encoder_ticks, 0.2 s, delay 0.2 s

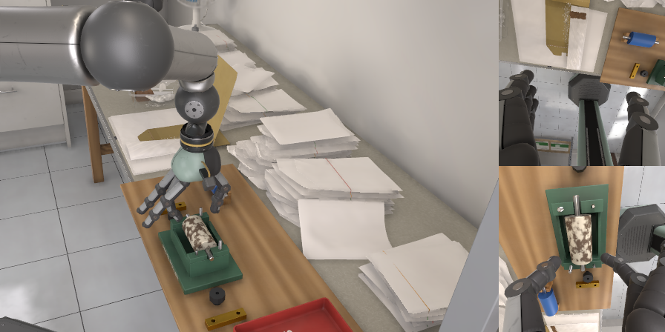R joints 104 48 -120 108 -69 3 -28, 492 -278 126, -1 -1 -100, -100 7 1, 57, tips 0 -40 145, 23 102 129, 0 35 147, -23 101 130. L joints 129 22 -122 98 -69 33 -109, 543 132 320, 0 0 -100, 0 -100 0, 126, tips 0 76 145, 23 -74 147, 0 -74 147, -23 -74 147. Torso joints 727. Base. Camera 174 -1005 726, 43 73 -53, 88 -48 6
3234,2595,681,3282,1262,2080,1734,57,0,-40,145,23,102,129,0,35,147,-23,101,130,3513,2302,654,3162,1260,2421,812,126,0,76,145,23,-74,147,0,-74,147,-23,-74,147,727,0,0,2048

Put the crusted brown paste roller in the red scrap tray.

3238,2613,666,3277,1269,2080,1709,57,0,-39,145,23,102,129,0,37,147,-23,103,129,3514,2301,654,3161,1258,2423,811,126,0,76,145,23,-74,147,0,-74,147,-23,-74,147,726,0,0,2048
